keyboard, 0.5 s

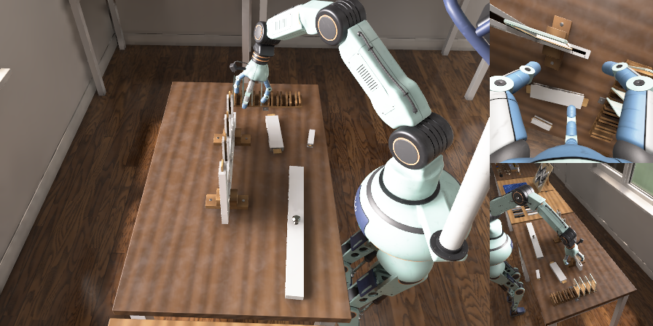R 13 948 1234, -25 95 -16, 23 22 95, 103, tips 0 -60 146, 52 30 147, -51 30 146. Base. Camera 1097, 0 72 69, 100 0 0

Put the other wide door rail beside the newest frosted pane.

> d55 f31 s9 k4 e33 l11
